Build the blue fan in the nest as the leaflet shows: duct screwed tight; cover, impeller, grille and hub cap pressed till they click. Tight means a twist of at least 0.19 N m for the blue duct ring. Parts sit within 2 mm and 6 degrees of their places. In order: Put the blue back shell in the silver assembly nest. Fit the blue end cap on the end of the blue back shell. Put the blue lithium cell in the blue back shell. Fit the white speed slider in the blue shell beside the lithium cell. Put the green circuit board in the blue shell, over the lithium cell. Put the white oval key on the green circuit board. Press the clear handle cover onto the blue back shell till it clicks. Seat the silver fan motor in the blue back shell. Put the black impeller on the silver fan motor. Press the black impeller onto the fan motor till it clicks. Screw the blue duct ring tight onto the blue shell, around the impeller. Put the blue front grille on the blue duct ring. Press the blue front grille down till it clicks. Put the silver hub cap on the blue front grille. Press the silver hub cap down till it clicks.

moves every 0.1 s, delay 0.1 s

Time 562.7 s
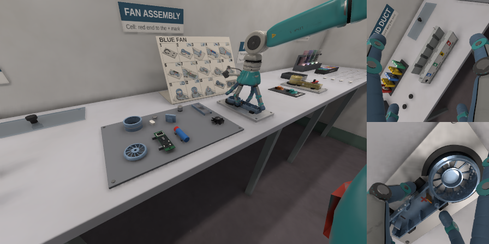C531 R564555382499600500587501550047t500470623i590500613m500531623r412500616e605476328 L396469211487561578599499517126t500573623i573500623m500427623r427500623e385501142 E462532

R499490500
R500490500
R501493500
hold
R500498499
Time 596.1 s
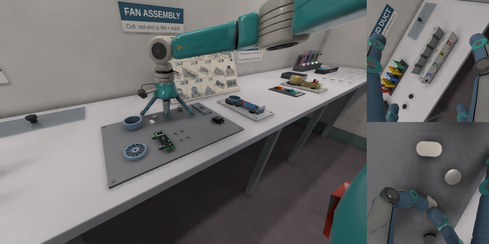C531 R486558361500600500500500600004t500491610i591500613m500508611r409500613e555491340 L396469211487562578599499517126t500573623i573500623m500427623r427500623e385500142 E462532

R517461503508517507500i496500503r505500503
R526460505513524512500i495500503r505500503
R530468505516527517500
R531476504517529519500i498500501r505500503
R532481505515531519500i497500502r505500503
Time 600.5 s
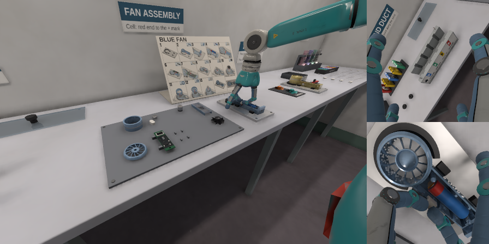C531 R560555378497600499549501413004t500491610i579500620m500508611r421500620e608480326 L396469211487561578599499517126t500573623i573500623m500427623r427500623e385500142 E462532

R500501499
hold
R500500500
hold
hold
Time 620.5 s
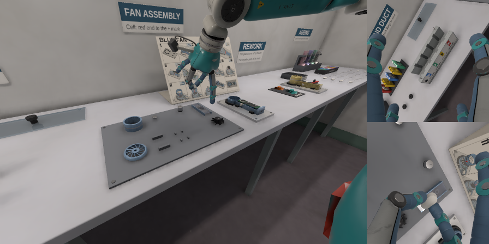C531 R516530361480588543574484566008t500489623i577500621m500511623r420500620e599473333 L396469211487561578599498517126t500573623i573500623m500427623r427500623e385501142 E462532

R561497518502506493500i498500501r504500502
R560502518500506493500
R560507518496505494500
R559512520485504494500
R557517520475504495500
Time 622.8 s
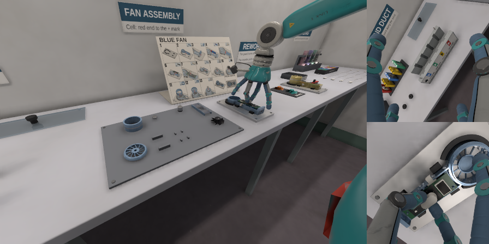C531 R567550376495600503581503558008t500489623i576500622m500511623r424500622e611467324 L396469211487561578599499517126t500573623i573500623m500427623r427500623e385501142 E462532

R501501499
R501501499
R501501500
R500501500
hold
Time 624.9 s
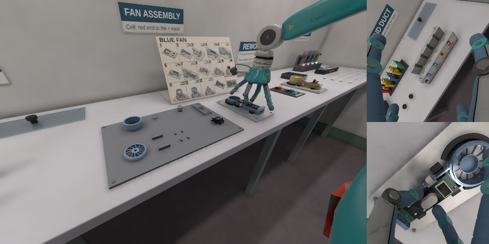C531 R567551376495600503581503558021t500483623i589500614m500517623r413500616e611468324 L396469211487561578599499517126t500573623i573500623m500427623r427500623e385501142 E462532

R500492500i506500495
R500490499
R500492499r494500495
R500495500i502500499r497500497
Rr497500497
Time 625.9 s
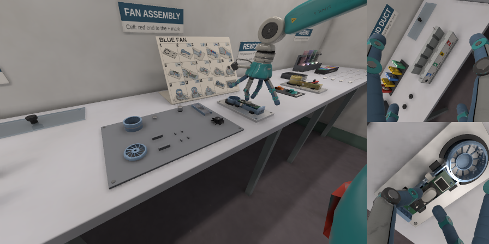C531 R566545376495600503583503555032t500477623i596500609m500522623r404500608e612465323 L396469211487562578599499517126t500573623i573500623m500427623r427500623e385501142 E462532

R488472499508524501500
R484475498513531502500
R483480498517533504500
R482486498517534507500m500501500
R482489498514535511500
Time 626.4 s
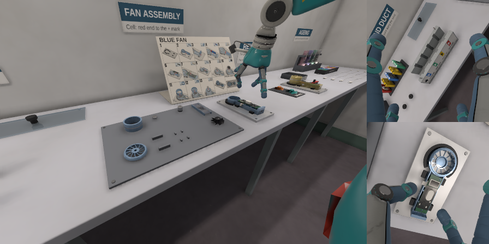C531 R558534376498596529600501505042t500472623i596500609m500527623r404500608e614458320 L396469211487561578599499517126t500573623i573500623m500427623r427500623e385501143 E462532

R482491499510535513500
R481493499506536515500
R480495499503536517500
R481496499500535517500
R481497499498535517500e493507508
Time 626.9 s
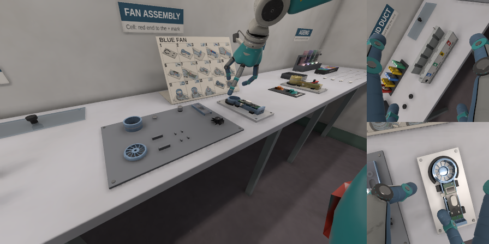C531 R548531376496591541579528445042t500472623i596500609m500528623r404500608e612461322 L396469211487561578599499517126t500573623i573500623m500427623r427500623e385501142 E462532

R481498499498535518500
R481499499498535518500
R482501499497535518500
R481503500496535518500
R481504500496535517500
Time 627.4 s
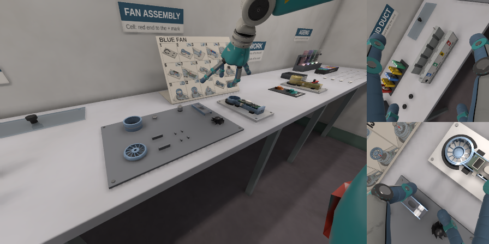C531 R538531376492591540518541411042t500472623i596500609m500528623r404500608e607467327 L396469211487561578599499517126t500573623i573500623m500427623r427500623e385501142 E462532

R481505499495535516500
R481506499492535515500
R481508500488534512500
R482510501483533508500
R483512501480532503500
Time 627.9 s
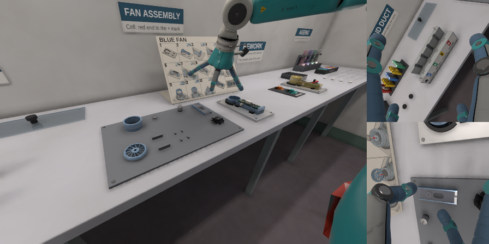C531 R528536376493596528452521415042t500472623i596500609m500528623r404500608e598478333 L396469211487561578599499517126t500573623i573500623m500427623r427500623e385501142 E462532

R484514501478531499500
R484519500478530497500
R485526500480530495500
R488529500486524494500
R493527500494514497500
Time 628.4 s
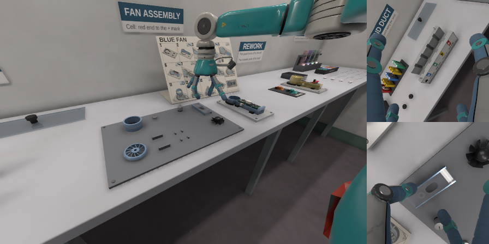C531 R520548376504600492414499449042t500472623i596500609m500528623r404500608e577489339 L396469211487561578598499517126t500573623i573500623m500427623r427500623e385501142 E462532

R498519500499506499500
R501508500501502500500
hold
hold
hold
hold
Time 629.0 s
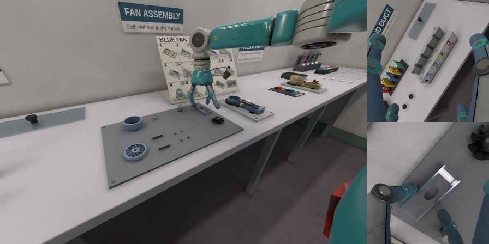C531 R519553376504600491411500454042t500472623i596500609m500528623r404500608e576492339 L396469211487561578599499517126t500573623i573500623m500427623r427500623e385501142 E462532

R499505499500499500500
R499511498
R499511498500499500500
R500507499
hold
hold
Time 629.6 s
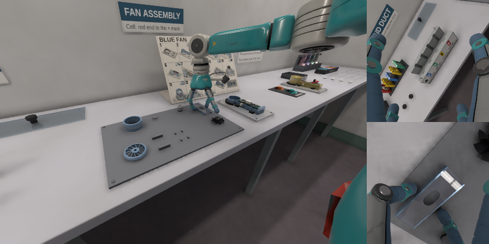C531 R519558375504600491412500452042t500472623i596500609m500528623r404500608e575494338 L396469211487561578599499517126t500573623i573500623m500427623r427500623e385501142 E462532

hold
Rt500505500m500496500
hold
Rt500506500m500496500
Rt500506500m500495500
Rt500505500
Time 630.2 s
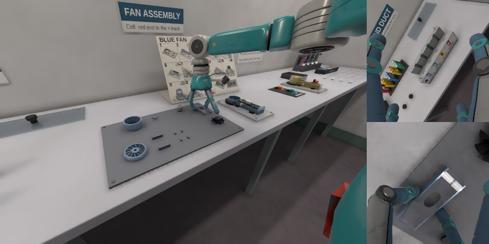C531 R519558375504600491412500452033t500478623i596500609m500524623r404500608e575494338 L396469211487561578599499517126t500573623i573500623m500427623r427500623e385501142 E462532

Rt500502500m500499500
Rt500507497i499500501m500490496r502500502
Rt500513493i496500503m500481491r504500504
Rt500517491i494500505m500475487r505500504
Ri494500505r505500504
R501494500500499501500t500516492i495500504m500475487r505500504
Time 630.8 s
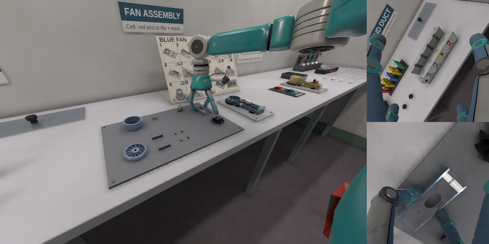C531 R519558375504600491412500452028t500481623i592500613m500522623r408500612e575494338 L396469211487561578599499517126t500573623i573500623m500427623r427500623e385501142 E462532

R502484500500498501500i495500504r505500504
R505472499503491502500i494500504r506500504
R510462499508481504500
R515462499514474505500r506500504
R517470498520471505500i496500502r506500503
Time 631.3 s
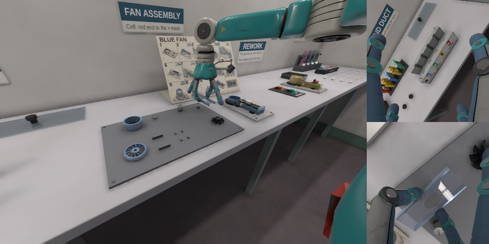C531 R522544375500600503426502432028t500481623i584500618m500522623r415500617e585485337 L396469211487562578599499517126t500573623i573500623m500427623r427500623e385501142 E462532

R517478497522471503500
R517482498522470500500i496500502r505500502
R517485498520469496500i496500502r505500502
R519487498517468492500i496500502r504500502
R520489499512467488500
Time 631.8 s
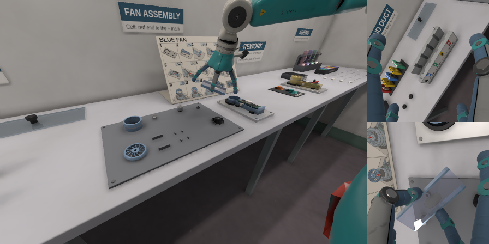C531 R532535375491592538475534410028t500481623i579500620m500522623r423500621e603474330 L396469211487562578599499517126t500573623i573500623m500427623r427500623e385501142 E462532

R520490500508467485500i497500502r502500501
R520492500505467484500
R520494500503467483500
R521495500503467482500i500500499
R521496500503466482500
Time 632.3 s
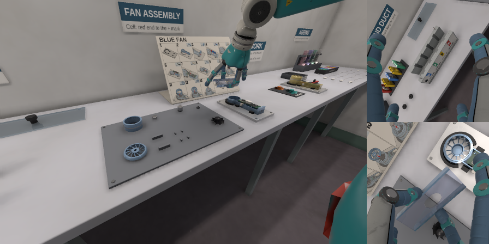C531 R542531375494591542542540419028t500481623i576500622m500522623r425500622e610465324 L396469211487561578599499517126t500573623i573500623m500427623r427500623e385501142 E462532

R520498499502466482500
R520499499502467482500i499500500
R520501500501466483500
R520502500500466483500
R520504501498466484500
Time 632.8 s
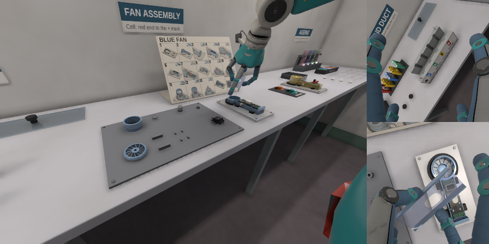C531 R553532375497591541591519463028t500481623i576500621m500522623r425500622e614458320 L396469211487561578599499517126t500573623i573500623m500427623r427500623e385501142 E462532

R520506501494466485500
R520508501490466487500
R520511501486466490500
R519515501485466493500
R518521501485466497500
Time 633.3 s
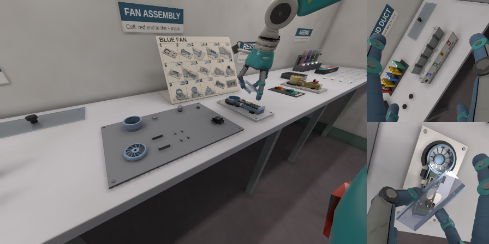C531 R564538375496598520597499523028t500481623i576500621m500522623r425500622e615458319 L396469211487561578599499517126t500573623i573500623m500427623r427500623e385501142 E462532

R515525501489473498500e495510507
R510525500495483499500e496510506
R503517500500491499500
R502508499
R501501499500499500500
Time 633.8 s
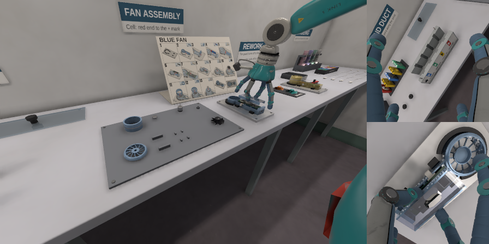C531 R568549375494599509587501550028t500481623i576500621m500522623r425500622e613463321 L396469211487561578599499517126t500573623i573500623m500427623r427500623e385501142 E462532

hold
R500498500
R499500500503501501500
R498502499508501504500
R499503498508501505500
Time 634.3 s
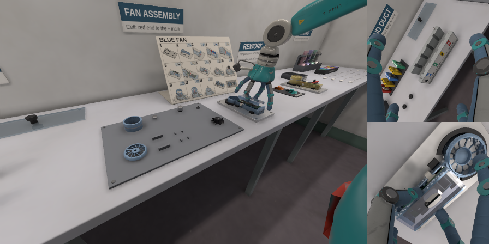C531 R567549375493599512587501549028t500481623i576500621m500522623r425500622e614462321 L396469211487562578599499517126t500573623i573500623m500427623r427500623e385501142 E462532

R500503498
R500501500502500501500
R500500500
R500499499500500500500
R500499499
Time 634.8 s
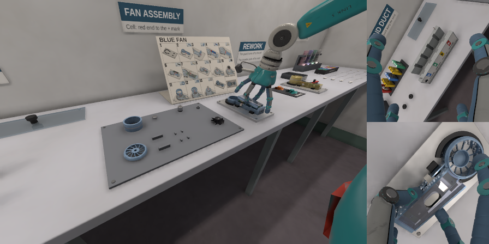C531 R567551375489598518587501549028t500481623i576500621m500522623r425500622e615461319 L396469211487561578599499517126t500573623i573500623m500427623r427500623e385501142 E462532

hold
R500500500501500500500
R500501499502500501500
R501501498
hold
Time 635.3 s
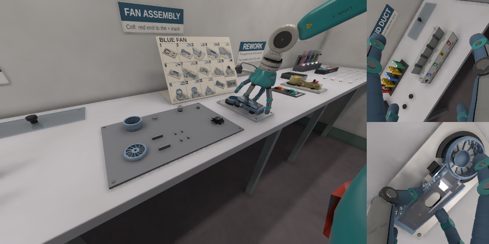C531 R567551374488597519587501549028t500481623i576500621m500522623r425500622e615461319 L396469211487561578599499517126t500573623i573500623m500427623r427500623e385501142 E462532

R501500499499500499500
R501500500498500498500
R500500501497500498500
R499500501
R499499501498500500500
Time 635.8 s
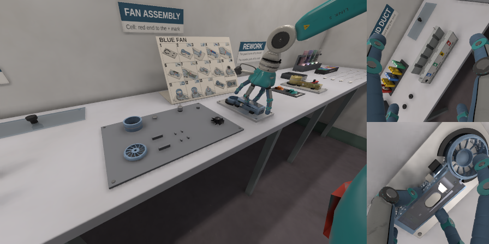C531 R567552374490598516587500549028t500481623i576500621m500522623r425500622e615462320 L396469211487561578599499517126t500573623i573500623m500427623r427500623e385501142 E462532

R500499501498500499500
R499499501497500498500
R499499501497500498500
R500499500497500498500
R501499499
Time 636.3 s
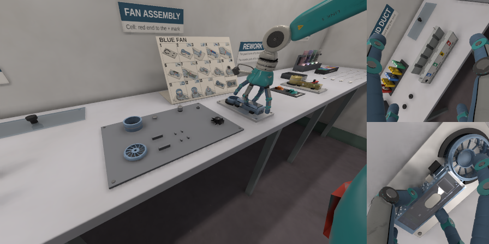C531 R567552375493599511587500549028t500481623i576500621m500522623r425500622e613464321 L396469211487561578599499517126t500573623i573500623m500427623r427500623e385501142 E462532

R501499499499500499500
R501500499499500499500
hold
hold
hold
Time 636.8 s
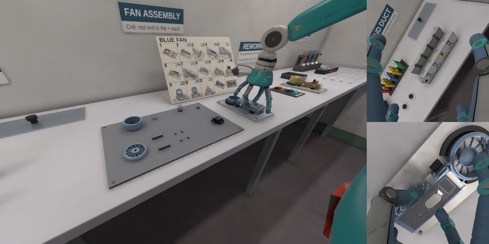C531 R567552375494599510587500549028t500481623i576500621m500522623r425500622e613465322 L396469211487561578599499517126t500573623i573500623m500427623r427500623e385501142 E462532

hold
R501501500t500524485i502500500m500464474r498500499
R501503500t500533474m500455457
R500504500t500534473i501500500m500454456r499500500
R500505500i499500500m500455457
R501507500499499499500t500533474r501500501
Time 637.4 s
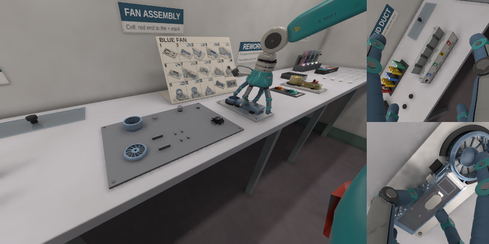C531 R567553375494599510587500549027t500482622i578500621m500522622r423500621e613465322 L396469211487561578599499517126t500573623i573500623m500427623r427500623e385501143 E462532

R501509499i499500500
R501512499
R501513499
R501513499499500500500t500533473m500455459r501500500
hold
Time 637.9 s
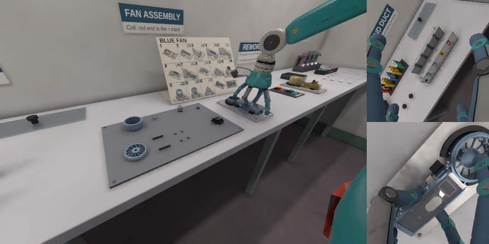C531 R567554375495599510587499550026t500482621i576500621m500522621r424500622e613466323 L396469211487561578599498517126t500573623i573500623m500427623r427500623e385501143 E462532

hold
R501505499t500527482m500462473
R501500499t500510496m500484494
R501500500t500499500m500500501
R501500500t500498500m500501500
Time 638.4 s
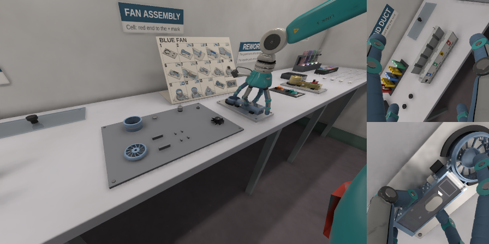C531 R567553375495599510587500550028t500481622i576500621m500522622r425500622e613466322 L396469211487561578599499517126t500573623i573500623m500427623r427500623e385501142 E462532

R501498499t500497500m500502500
R500495499
R500492500
R500490500t500500499
Rt500499500i503500499r497500499
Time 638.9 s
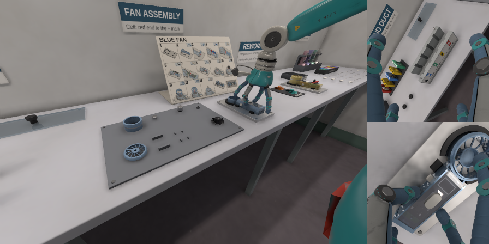C531 R567552375495599509587500550034t500478622i576500621m500525622r425500622e613464322 L396469211487561578599499517126t500573623i573500623m500427623r427500623e385501142 E462532

R500497500t500497501i510500495m500501501r490500495
Rt500496502i512500493m500502501r488500494
Rt500496501i513500491r489500493
R500497499t500502501i513500490m500497501r486500490
R499490499t500504500m500496500
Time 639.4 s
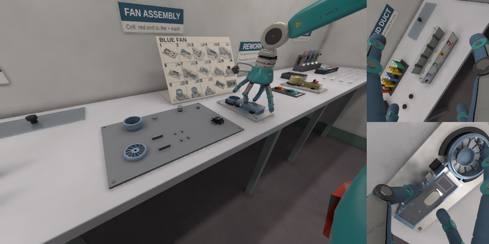C531 R567551375495599509587500550039t500474623i588500615m500526623r413500616e613464322 L396469211487561578599499517126t500573623i573500623m500427623r427500623e385501142 E462532

R496480500501502500500m500495500
R485468499508504500500t500504499i503500498m500493498
R473462497516507500500t500513494i499500501m500481491r501500501
R463466496524510502500t500504499i500500501m500494498r500500499
R455473496526511505500t500510496i496500503m500486494r502500502
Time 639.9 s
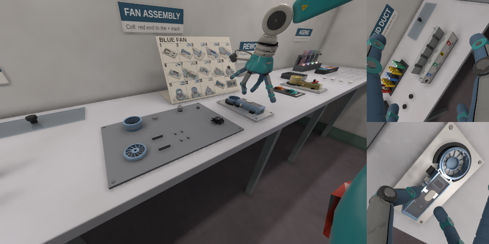C531 R559537375497597526590492542016t500484620i596500609m500514620r405500609e614458320 L396469211487561578599499517126t500573623i573500623m500427623r427500623e385501142 E462532

R448480497518511510500t500494503i501500499m500509504r499500499
R444486498508512513500t500494503m500509504r497500497
R443493499501512514500r497500497
R442499499498511514500
R443505499493511512500r497500497e460529525
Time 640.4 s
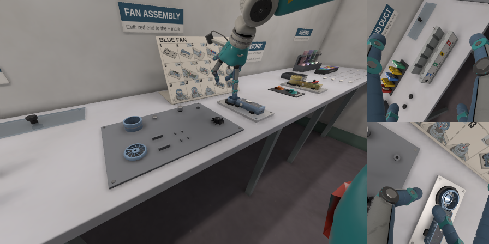C531 R530529374487587547598503520026t500480623i596500609m500519623r406500610e603470330 L396469211487561578599499517126t500573623i573500623m500427623r427500623e385501142 E462532

R445511499487511508500
R452515500479511500500
R460519501472510494500
R466525501472508491500
R472531500477506490500
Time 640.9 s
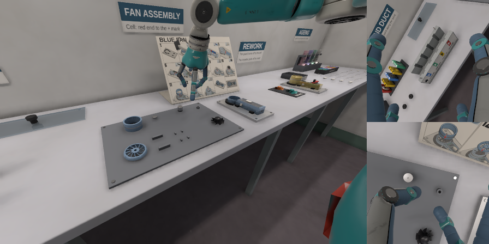C531 R504537374492598516600509497028t500479623i596500608m500520623r406500610e573483341 L396469211487561578598499517126t500573623i573500623m500427623r427500623e385501142 E462532

R483529499487504493500
R493522499
R500512500
hold
hold
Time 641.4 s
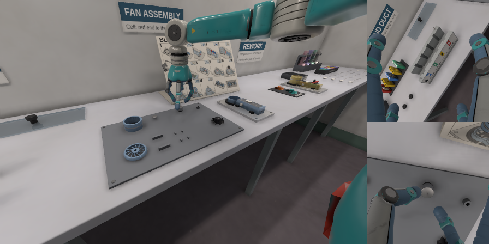C531 R498549374500600500600500492028t500479623i596500608m500520623r406500610e562488341 L396469211487561578599499517126t500573623i573500623m500427623r427500623e385501142 E462532

hold
hold
hold
R501507499
R501514498
R501514498
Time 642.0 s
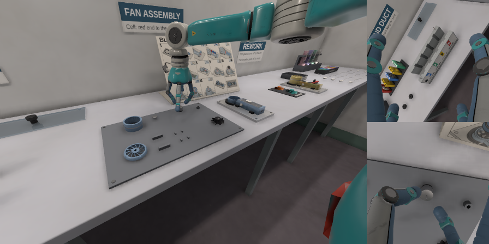C531 R498553373500600500600500492028t500479623i596500608m500520623r406500610e563490341 L396469211487561578599499517126t500573623i573500623m500427623r427500623e385501142 E462532

R500509499
hold
R501501500
R501499500
hold
